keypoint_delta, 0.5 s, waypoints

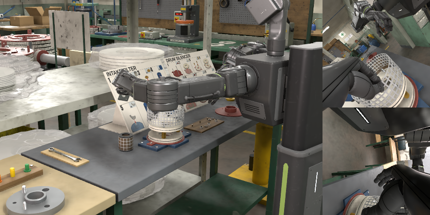R 211 432 1605, -51 85 11, -20 0 -98, 56, tips 12 5 105, 18 73 105, 3 74 105, -10 74 102, -23 75 92. L -19 465 1550, 21 96 19, -71 29 -64, 0, tips 14 -34 104, 18 -43 106, 3 -40 105, -10 -40 102, -23 -40 92. Base. Camera 614, 0 28 96, 100 -1 0

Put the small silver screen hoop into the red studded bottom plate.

R501499500500501505499501496t500500500m500501500l500500500 L500530500500500500500500500t499463475i497527484m501511494r500505498 B500500500
